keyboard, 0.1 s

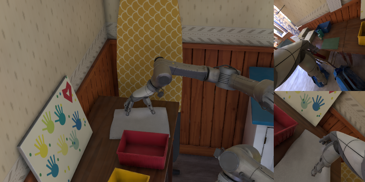R -44 1097 1347, 0 100 0, -99 0 11, 104, tips 9 -10 133, 25 112 135, 7 113 135, -11 113 131. L 143 929 630, 0 100 0, 84 0 54, 104, tips 9 10 133, 25 -112 135, 6 -113 135, -11 -113 131. Camera 1169, -3 58 81, 100 6 0

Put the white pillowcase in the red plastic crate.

R> f10 w1
